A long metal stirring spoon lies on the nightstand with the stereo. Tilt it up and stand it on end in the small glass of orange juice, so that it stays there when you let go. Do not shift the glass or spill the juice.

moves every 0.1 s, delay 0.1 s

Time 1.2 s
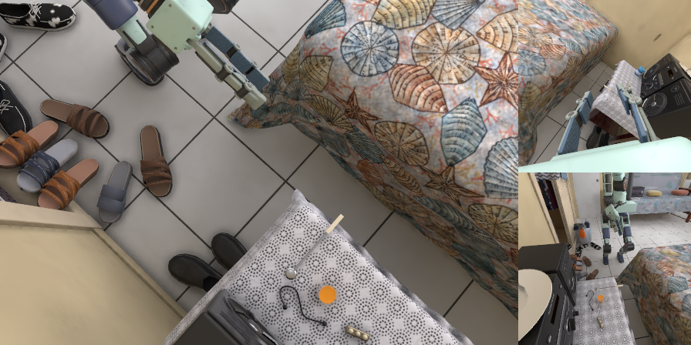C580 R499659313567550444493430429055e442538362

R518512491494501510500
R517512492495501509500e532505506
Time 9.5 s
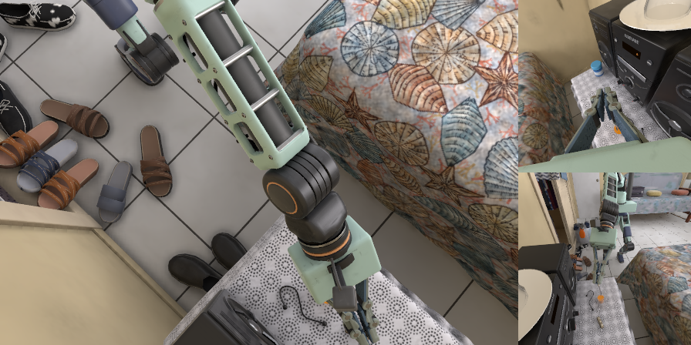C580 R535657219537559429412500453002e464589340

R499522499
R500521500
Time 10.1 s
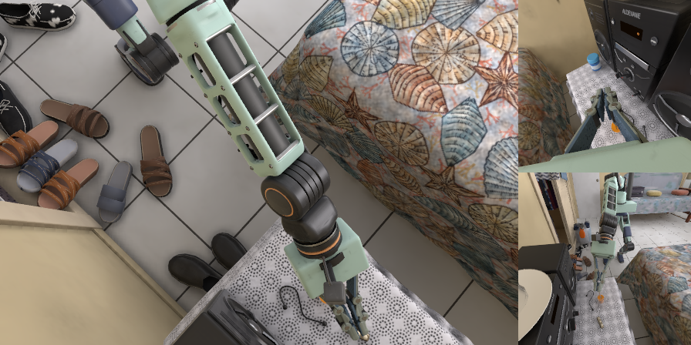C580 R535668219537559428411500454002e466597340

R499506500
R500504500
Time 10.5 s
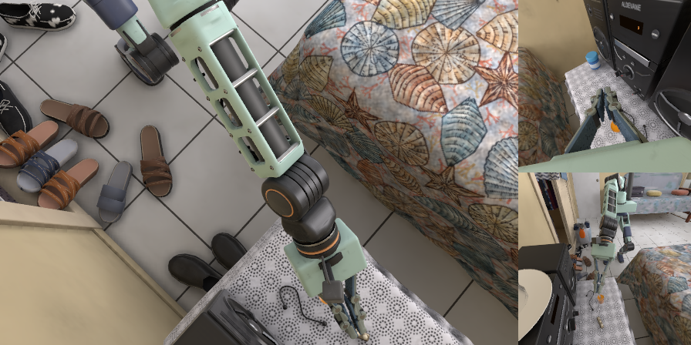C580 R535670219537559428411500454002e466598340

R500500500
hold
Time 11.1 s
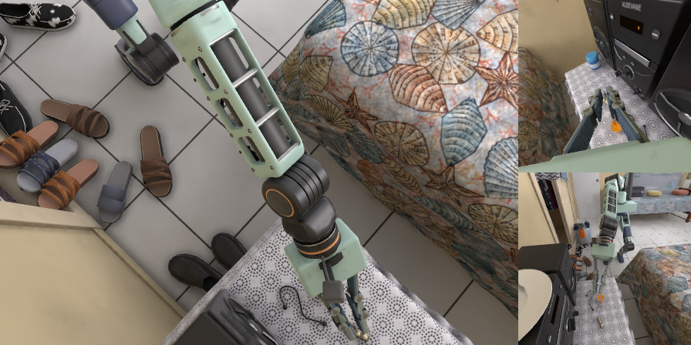C580 R535670219537559428411500454024e466599340

hold
hold
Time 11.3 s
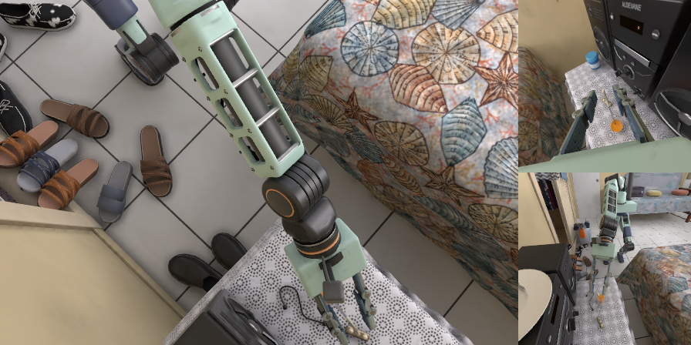C580 R535670219537559428411500454039e466599340

hold
hold
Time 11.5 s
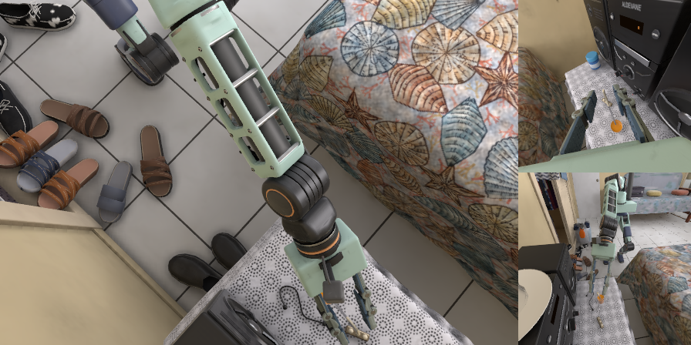C580 R535670219537559428411500454039e466599340

R497494508
R492487517
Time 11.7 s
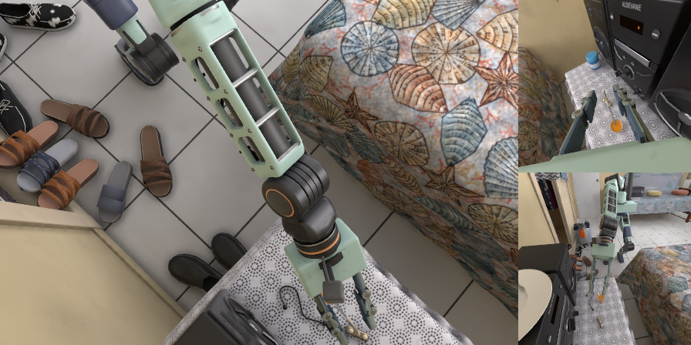C580 R535670221537559428411500454039e466595340

R486477526
R482474533
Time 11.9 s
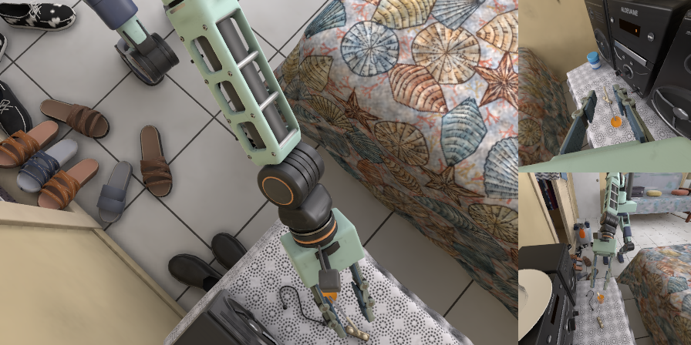C580 R533666224537559428411500454039e467589341

R481472533
R483475530
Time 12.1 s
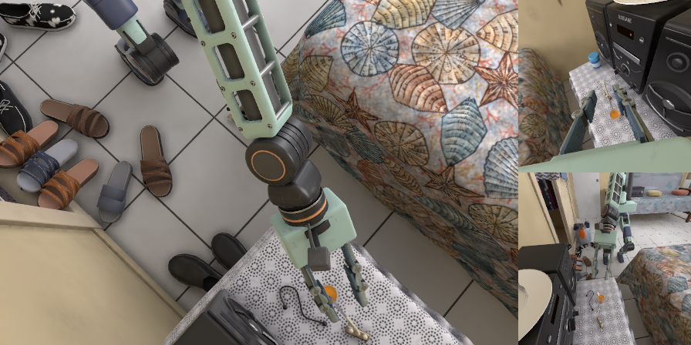C580 R528658233538558428411500454039e472570350

R487482524
R492487518
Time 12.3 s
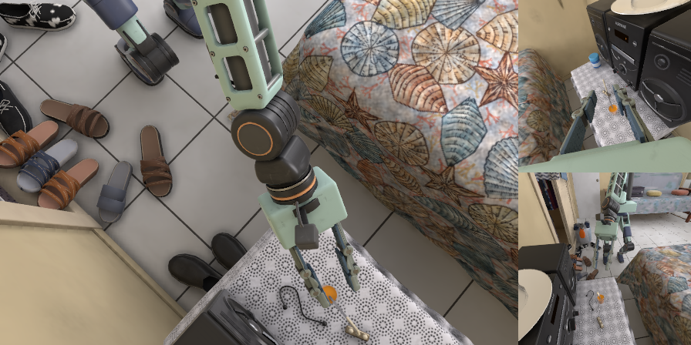C580 R524654238537558428411500454039e473562355

R497494509
hold
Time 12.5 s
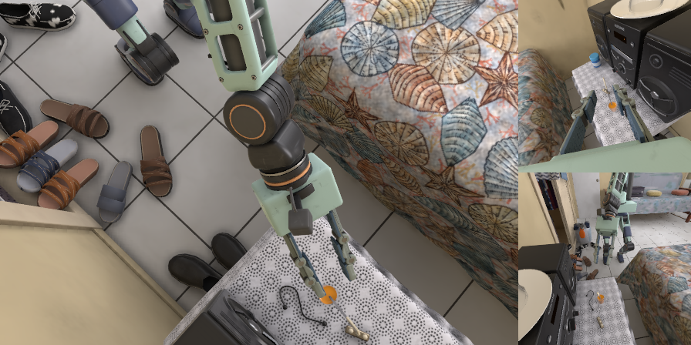C580 R523652241537559428411500454039e473559357

hold
hold
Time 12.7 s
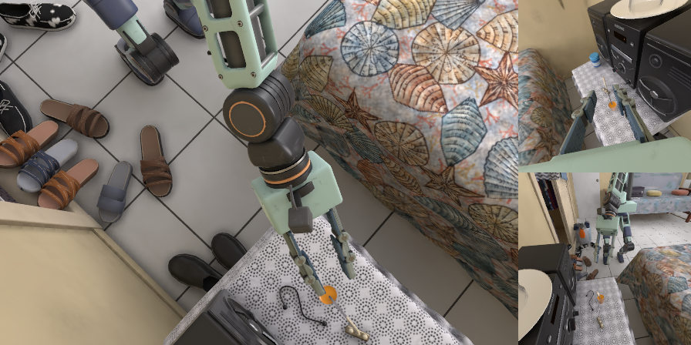C580 R524652241537559428411500454039e473559357

hold
hold
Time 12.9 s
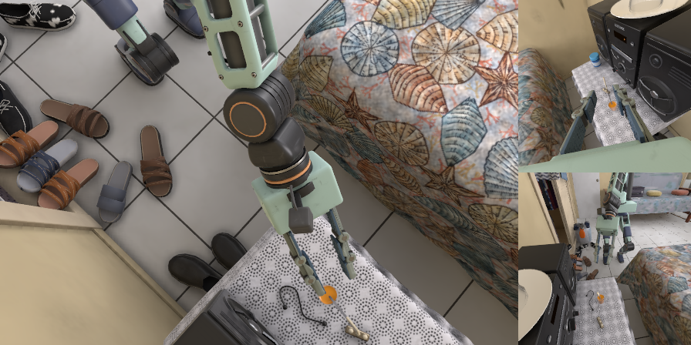C580 R524652241537559428411500454039e473559357

hold
hold
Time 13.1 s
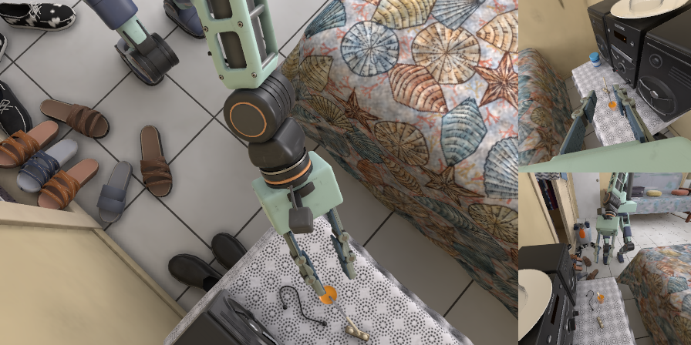C580 R524653241537559428411500454039e473559357

hold
hold
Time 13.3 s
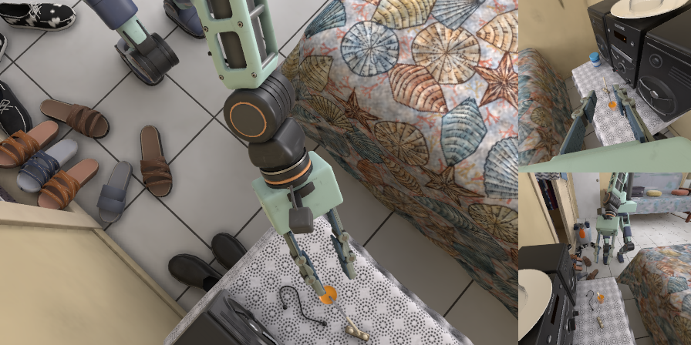C580 R524653241537559428411500454039e473559357

hold
hold
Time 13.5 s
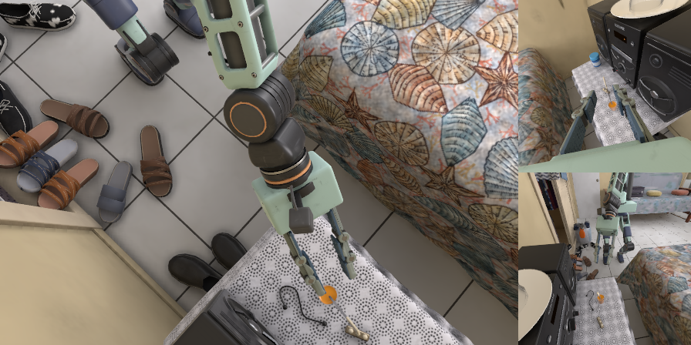C580 R524653241537559428411500454039e473559357

hold
hold
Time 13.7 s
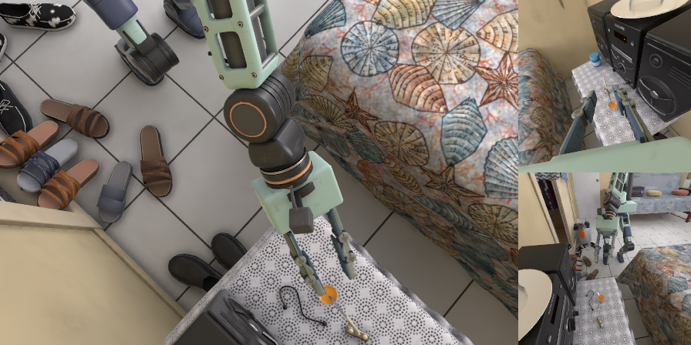C580 R524653241537559428411500454039e473559357

hold
hold
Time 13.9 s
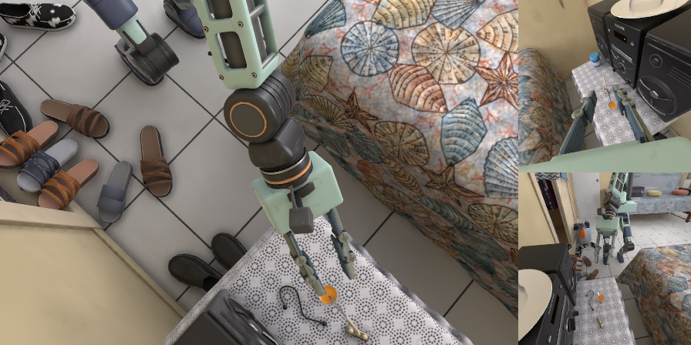C580 R524653241537559428411500454039e473559357

hold
hold
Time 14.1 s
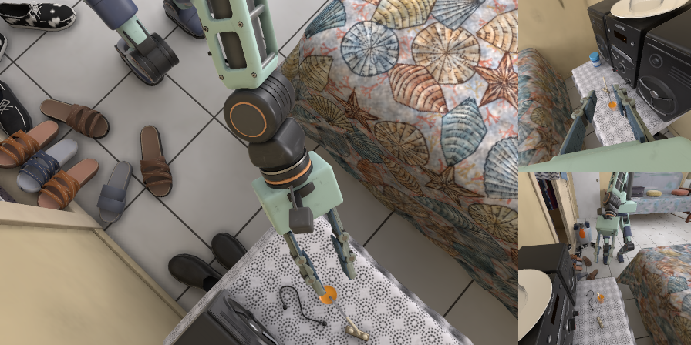C580 R524653241537559428411500454039e473559357

done
